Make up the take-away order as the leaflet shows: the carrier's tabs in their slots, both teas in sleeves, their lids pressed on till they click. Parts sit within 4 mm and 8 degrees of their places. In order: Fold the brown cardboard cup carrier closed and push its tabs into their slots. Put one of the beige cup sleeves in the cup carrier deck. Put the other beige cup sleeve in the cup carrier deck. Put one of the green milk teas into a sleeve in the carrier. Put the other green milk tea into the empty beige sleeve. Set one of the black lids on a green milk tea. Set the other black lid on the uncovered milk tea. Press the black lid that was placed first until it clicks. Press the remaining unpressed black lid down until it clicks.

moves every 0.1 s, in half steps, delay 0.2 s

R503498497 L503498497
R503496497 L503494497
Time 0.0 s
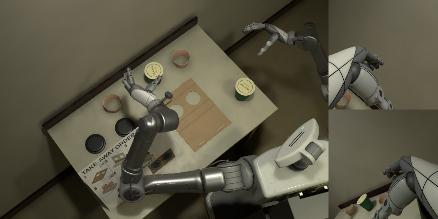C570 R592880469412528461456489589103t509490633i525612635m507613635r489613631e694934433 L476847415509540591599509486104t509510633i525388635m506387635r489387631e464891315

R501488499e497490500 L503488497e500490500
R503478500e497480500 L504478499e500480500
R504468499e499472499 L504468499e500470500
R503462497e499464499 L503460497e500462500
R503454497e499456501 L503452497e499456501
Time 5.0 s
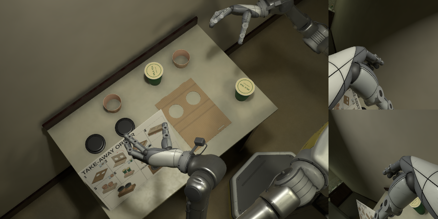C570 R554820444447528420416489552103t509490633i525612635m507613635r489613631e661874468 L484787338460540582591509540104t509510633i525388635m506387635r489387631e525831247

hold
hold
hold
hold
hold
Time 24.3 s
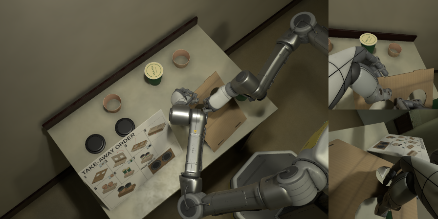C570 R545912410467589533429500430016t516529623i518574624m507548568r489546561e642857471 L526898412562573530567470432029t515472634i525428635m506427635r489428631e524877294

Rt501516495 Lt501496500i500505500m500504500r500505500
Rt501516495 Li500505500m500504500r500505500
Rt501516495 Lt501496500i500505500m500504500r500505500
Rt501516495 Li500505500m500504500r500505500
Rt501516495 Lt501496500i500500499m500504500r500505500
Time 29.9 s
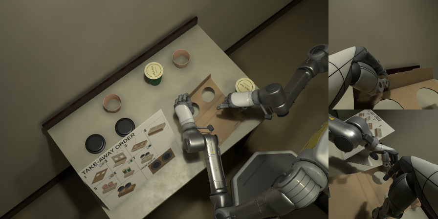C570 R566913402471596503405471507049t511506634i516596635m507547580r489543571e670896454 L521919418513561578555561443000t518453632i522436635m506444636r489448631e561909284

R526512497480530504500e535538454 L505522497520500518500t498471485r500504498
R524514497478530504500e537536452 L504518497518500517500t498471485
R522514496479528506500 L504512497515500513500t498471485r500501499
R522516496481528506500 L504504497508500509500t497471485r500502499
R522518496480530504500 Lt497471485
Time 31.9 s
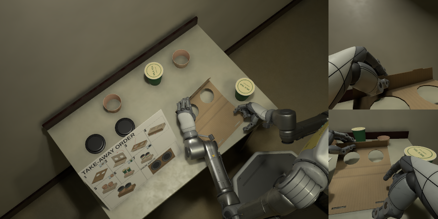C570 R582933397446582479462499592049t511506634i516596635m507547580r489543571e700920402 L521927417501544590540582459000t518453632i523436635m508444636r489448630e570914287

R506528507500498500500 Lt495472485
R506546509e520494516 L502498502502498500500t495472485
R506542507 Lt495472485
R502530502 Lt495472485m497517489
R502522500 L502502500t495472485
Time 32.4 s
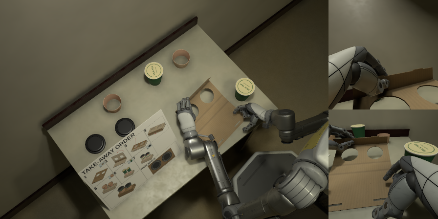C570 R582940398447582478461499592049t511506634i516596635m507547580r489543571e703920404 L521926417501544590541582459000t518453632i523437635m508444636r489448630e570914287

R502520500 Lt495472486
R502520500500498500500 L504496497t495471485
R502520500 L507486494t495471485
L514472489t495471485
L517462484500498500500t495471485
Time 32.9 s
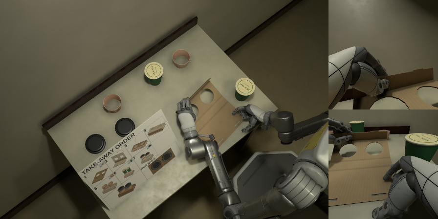C570 R582944399446581478460498592049t511506634i517597635m507547580r489543571e704919403 L522927417501544590541582459000t518453632i523437635m508444635r489449630e571914287

L523458481498498498500t495471485
Ri499499500 L526456476497500496500t495471485m497517489
Ri499499500 L531458473497500496500t495471486
L535460470497500496500t495471486
L538464466t495471486
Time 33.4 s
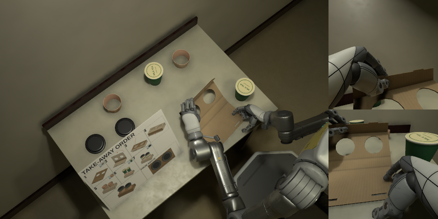C570 R582944399446581477460499592049t511506634i517596635m507547580r489543571e704919403 L526918412501546589542580458000t518453632i523437635m508444635r489448630e574914281

L541468463t495471485i499521490
L547476460t495470484
L548482457502500500500t495470484i498518491
Rt500499501i499498501 L550488455502500502500t495469484i496514493r500504498
L554496454505500503500t495468484i496512495
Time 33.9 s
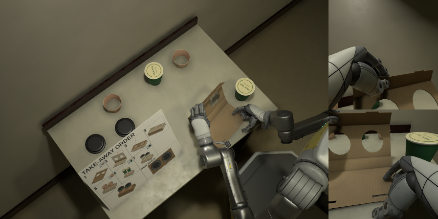C570 R582944399446581477460500592049t511506634i517596635m507547580r489543571e704919404 L538908401501547588543579457000t518455633i527440634m508445635r488447630e585913267

Ri499498500 L555504452507500503500t495468484i496513494r501505498
Ri499499500 L550506457505500503500t495468483i497514493
Rt500498500 L528506478t495469484i497516493
R502518500 L507506494502502500500t495469484m497518489r500504498
Lt495469484i497515493
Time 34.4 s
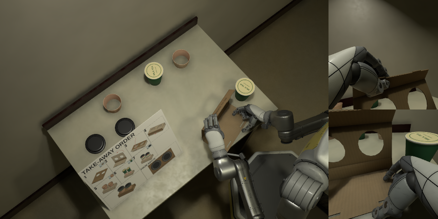C570 R582944399446581476460500592048t511507634i516595636m507547580r489543571e704919404 L550907389499544590541582460000t518455633i525440634m508444635r489447630e598911258

R502518500t500497499i499500499 Lt495469484
Ri499501499 Lt495469484
L507508494t495469484i498516492
Rt500497500 L534514477t495469484
L552520463t495469484i498515493
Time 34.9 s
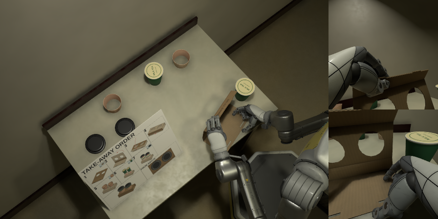C570 R582944398446581477460500592048t511507633i516595635m507547580r489543571e704919404 L552907389499543590540583461000t518455633i524440634m507444635r489447630e598910257

Ri499501500 L547524468498500498500t495469484i498514494r500506497
Rt499496500 L529524480t495469484i498513494
L511520492t495469484i498512495
Lt495468484i497511495
L496520503t496468484r500508496
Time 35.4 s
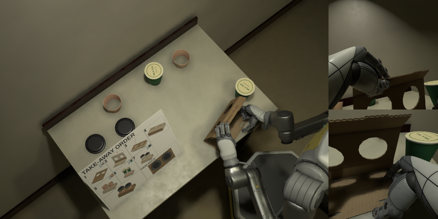C570 R582944398446581477460500592048t512508633i516596635m507547580r489543571e704919404 L562909381498543590540583461000t518455633i526441633m507443635r489445631e609907250

Rt499494501 L498526502t495469484
L498534500t505464479i497516492m498514493r500505498
L496540503t505464480r500505498
Rt499492500 L495544503t504465480r500506498
Rt499491499i500500501 L495544503t504465480r501507497
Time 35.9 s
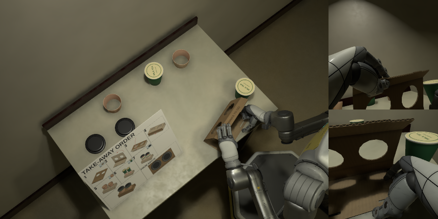C570 R582944398446581476460500592047t512508634i516596635m507547580r489543571e704919404 L563911380499542591539584461000t518454633i525441634m506442635r488442631e610907249

L496536503t504465480
Rt499491499 L498526500t505465480
L498518500t505465480r500505498
Rt499492499i500502500 Lt505465480
Lt505465480
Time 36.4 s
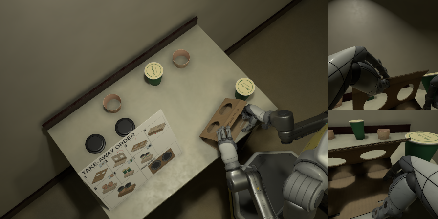C570 R582944399446581477460500592048t511507634i516595636m507547580r489543571e704920403 L564918380499543590540583461000t518454633i525441633m504441636r489441631e610907249

Ri500502499 Lt505465480
Rt499492499 Lt505465480
L498510500t505465480
R502518500504500499500 L498512500t505465480
L498512500t505464480
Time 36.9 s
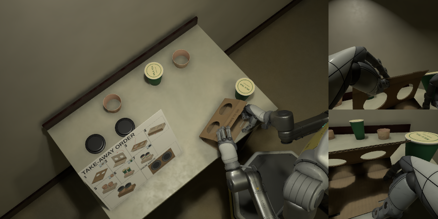C570 R582944399446581477460500592049t511506634i516596635m507547580r489543571e704919404 L564918380499544590540583460000t518454633i525441633m504441636r489441631e610907249

Lt505464480
L496510503t505464480
Ri499501500 L496506503t505464479
Rt499493499 L498498500t505464479
L498490500t505464479
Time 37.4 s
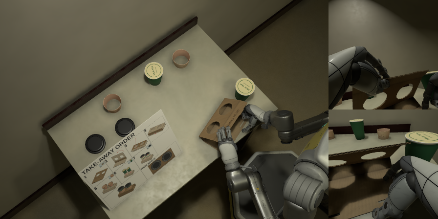C570 R582944399446581477460500592049t511506634i517596635m507547580r489543571e704919403 L564919380499544590540583460000t518454633i525441633m504441636r489441631e611907249

L498486502t505464479
Rt499495500 L500484502t505464479
L500486500t505464479
Rt500496500 L500492502t505464479m502515493r500503499
Rt500497500 L500496502t505464479i497517492
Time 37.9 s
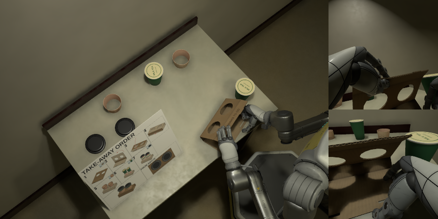C570 R582944399446581477460500592049t511506633i516596635m507547580r489543571e704919403 L564916380499544590540582460000t518454633i525441633m504442636r489442631e611907249

Lt505464479
Lt505464479
Rt500498500i499501500 Lt505464479
L502502500t503475488i498511495m497511495r500502499
L509504496500496498500t501494498i500503499m499503499r500501500
L515506495500492498500t500501500i500499500m501500500r500499500
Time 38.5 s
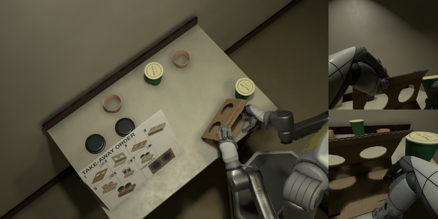C570 R582944398446581477460500592049t511506633i516596635m507547580r489543571e704919403 L564914380499544590541582460000t518454633i524441634m510442636r489442631e611906249

Rt500499500 L517506494500492500500m501499500
L515506495500492498500t500499499i500498500r500500499
L514506497498492498500t500499499m500499499r500500499
Rt500499501 L512504498498492498500t500501499i500496500m500497499r500498499
Rt500500501 L510502498500492498500t499507500i500491501m499491499r500492499
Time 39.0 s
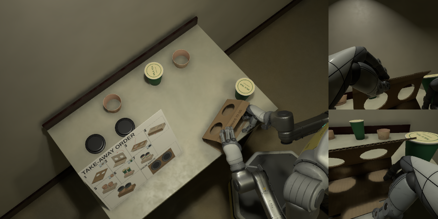C570 R582944398446581477461499592049t511506633i516596635m507547580r489543571e704919403 L567916378494544589544582463002t517458634i524440633m510440637r488439632e621906250

L508502500499490496500t498512500i500487501m498488499r501488499
L508504500497490496500t498513501i500486502m499489500r501485499
Ri499500500 L508504498497492496500m498494500r501489500
L506504499497496496500i500496500r500494500
L505506497497500495500t500501500i500501500r499502501
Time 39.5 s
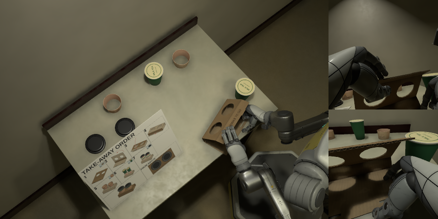C570 R582944398446581477460500592048t512507633i516597635m507547580r489543571e704919403 L570917378487546588549580465027t515470634i525426635m509427635r489425630e633906253

L505506497497502495500m499501500r499505501
L504504497497500496500i500502500
Li500502500r500504500
Li500502500
hold
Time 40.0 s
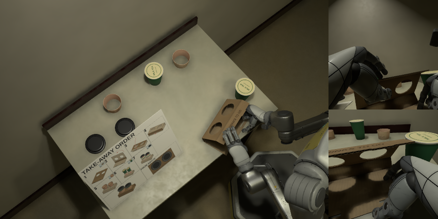C570 R582944398446581477460500592048t512507633i516597635m507547580r489543571e704919403 L571918376488549586552577464033t515473634i525423635m507425636r488423632e636904253

Ri499499500
Lr500502499
Rt500499501
L498502502r500502500
L496504503r500502500
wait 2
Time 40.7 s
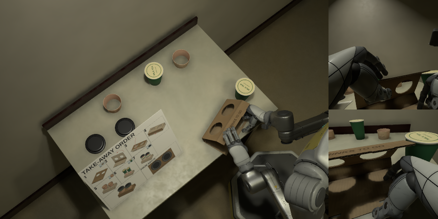C570 R582944398446581477460500592048t511507634i516596635m507547580r489543571e704919403 L571918377488549586552577464032t515473634i524425635m506425636r489425631e636904253

R508498500
R519484504t500498500e515498505 L498502502500500498500
R549480510e549488512 L500500502
R582488514i501500500e584476513 L504500501498498498500
R598486519e601466514 L506500499498498498500
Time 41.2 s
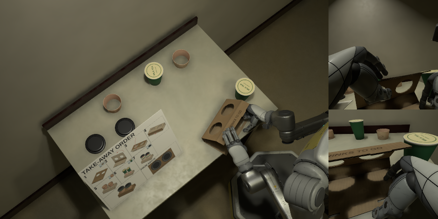C570 R584943399447582477460500592049t511506634i515596635m507547580r489543571e706919404 L571919377488549586553577464032t515473634i524425635m506425636r489425631e636905253

R592474520e593464518 L507502496
R551442520e545478521 L507506496497500496500
R510410520e490498522 L509508496497500495500r500501500
R487398517e454512524 L507508494497498495500
R474400513500496498500e424520528 L507508494497498495500
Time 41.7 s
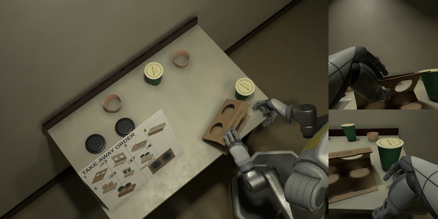C570 R605935404446581478460498592050t511505634i516596635m507547580r489543571e726912408 L572919376488551585554575463032t515473634i524425635m506425636r489425631e638904254

R447420499498488492500e384526534 L507508496497500495500
R419444482498478488500e351522539 L505506497
R402462469497472484500e341510539 L504506497499500496500
R399476466494468483500e346496536 L504508497499500496500
R401490475494468483500e367484538 L504506497497500496500
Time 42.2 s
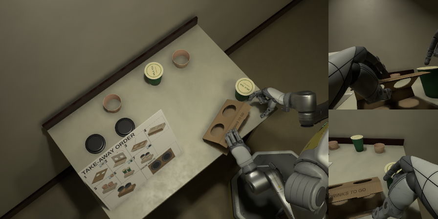C570 R594912405452583472452502588050t511505634i516596635m507547580r489543571e702917417 L574921375489553584558572461032t515473634i524425635m506425636r489425631e641903253

R404502489494468483500 L505506497r499501500
R408516509494468483500 L505504497500500498500
R411528522495468485500 L505504497500500498500
R417534523495470487500 Lr500501499
R428536517496474489500
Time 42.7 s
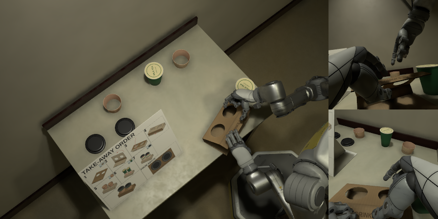C570 R568911400478588457429517569050t511505634i516596635m507547580r489543571e667912428 L575922374490555583559570461032t515473634i524425635m506425636r489425632e642902253

R457538501498484492500
R485536485500494498500 L502500498
R499520486
R503506495
Lr500501500
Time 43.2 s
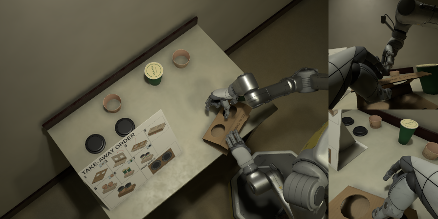C570 R553921401497587452419526553050t511505634i516596635m507547580r489543571e655906433 L575923374491555583560570460032t515473634i524425635m506425636r489425631e643902252

hold
hold
Lr499501501
R504504499
R509512494
R513518493
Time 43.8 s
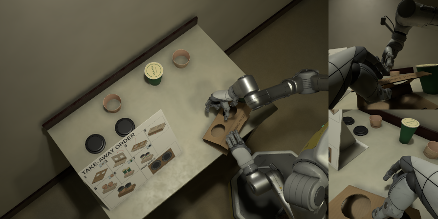C570 R553922401496587452419526553050t511505634i516596635m507547580r489543571e655907432 L576923374491555583560570460032t515473634i524425635m506425636r489425631e642902252

R511518494
R509514494500500498500
R509510494
R507508494 Lr501500500
R505506497
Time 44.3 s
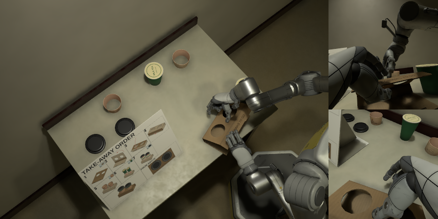C570 R556926399497587452419526553050t511505634i516596635m507547580r489543571e658908431 L576923374491555583560570461032t515473634i524425635m506425636r488425632e643902252

R507506496t500501500 L507496493496502503500
R509506494e509500504 L519492482491506508500
R511508494 L527494474489510515500
R511510494 L530504476484512522500
R513512491 L527516482481514524500
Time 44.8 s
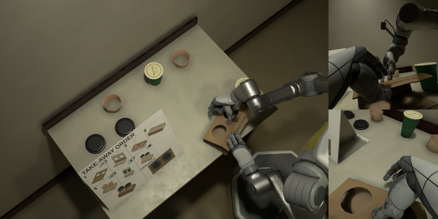C570 R557928398497587451420527553050t511505634i516596635m507547580r489543571e660909430 L577922372491558581557570457032t515473634i524425635m506425636r489425632e642900250

R513514491 L524524489480514522500
R513518491t500501500 L521524494484512520500
R514520491 L516520497487510515500
R513514493t500502500 L509512496492506510500
L505504497
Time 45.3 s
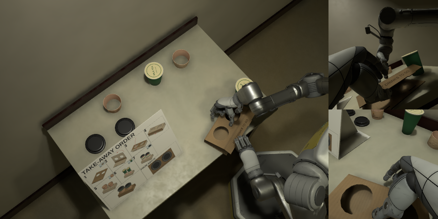C570 R560932396497587451420527553050t511505634i516596635m507547580r489543571e663910429 L584927368487568572536571440032t515473634i524425635m506425636r489425632e638896242

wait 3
R502500500
hold
L504496499
hold
hold
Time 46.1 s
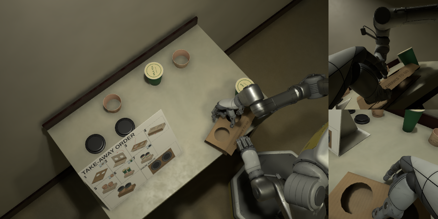C570 R561934395497587451420527553049t511506634i516596635m507547580r489543571e665911428 L585929367486570570532570436032t515473634i524425635m506425636r489425632e636896241

hold
Lt500497500i501495501m500499500
Lt503484500i502476500m500487503r499494501
Lt508456492i503451492m500455502r498471502
Lt513436475i503434473m499427486r496451496
Lt512442468i502451473m498433474r494440481
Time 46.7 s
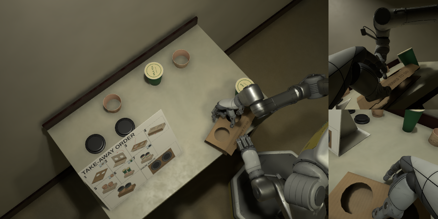C570 R561934395497587451420527553049t511506634i516596635m507547580r489543571e665911428 L585929367486570570532570436036t518454634i527398635m507405640r488414634e636896241

Lt508467477i500477483m498460475r494451474
Lt503489491i500490490
Lt500499499i499499499m500497497
Lt499507502i493522518m499518513r500505504
Lt497522498i490559532m499576520r502549522
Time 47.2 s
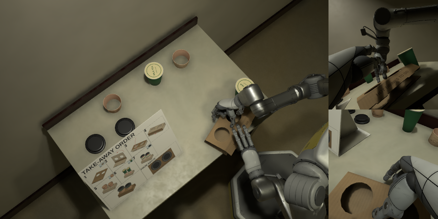C570 R561934395497587451420527553049t511506634i516596635m507547580r489543571e665911428 L585929367486570570532570436041t529399605i528347607m505337613r481346609e636896241

Lt494541488i492586523m501607485r506596503
Lt494545482i497570508m503584454r507593460
Li501543497m502535455r505552443
Lt499512493r502513463
Lt500504497
